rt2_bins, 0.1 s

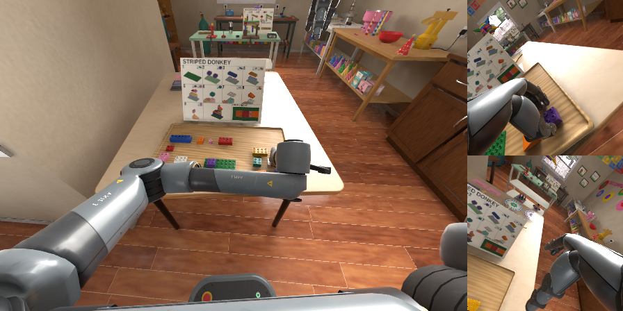R 644 -242 1152, 0 0 -100, 95 -30 0, 96, tips 17 -13 122, 29 106 123, 6 107 125, -18 107 121. L 469 -187 773, 3 -1 -100, -98 18 -3, 38, tips 17 -20 123, 26 -74 125, 6 -74 124, -13 -40 66. Base. Camera 130 -4 1224, 68 -3 -73, -5 -100 0

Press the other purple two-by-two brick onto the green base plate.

0 128 128 128 128 128 128 0 128 128 128 128 128 128 128 128 128 128 128 128 128 128 125 128 128 128 155 128 128 128 128 128 128 128 128 128 128 128 128 128 128 128
